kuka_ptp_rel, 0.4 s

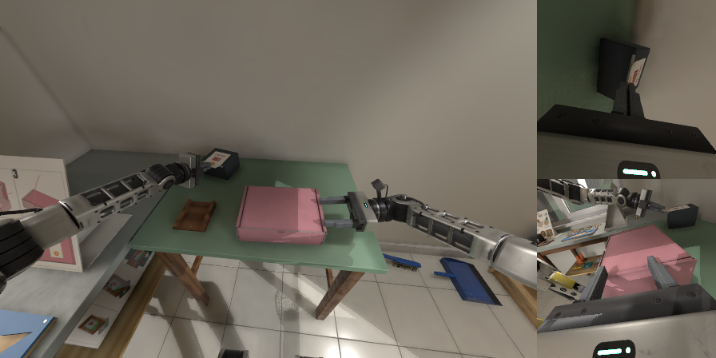R joints 51 45 -78 65 -16 69 -115, 471 -141 82, -1 99 -13, 100 1 0, 70. L joints 50 47 -65 73 45 -14 114, 664 282 86, 86 -27 -43, 41 -13 90, 2. Torso joints 374. Base. Head 4 41. Camera 123 6 505, 75 5 -66, 7 -100 0

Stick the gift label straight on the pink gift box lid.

R: PTP_REL {A1 0.04, A2 -0.08, A3 -0.02, A4 -0.10, A5 -0.02, A6 0.01, A7 0.05}
R: GRIP(70.4)
L: PTP_REL {A1 0.18, A2 -0.03, A3 -0.28, A4 -0.20, A5 0.30, A6 0.15, A7 -0.13}
L: GRIP(0.0)
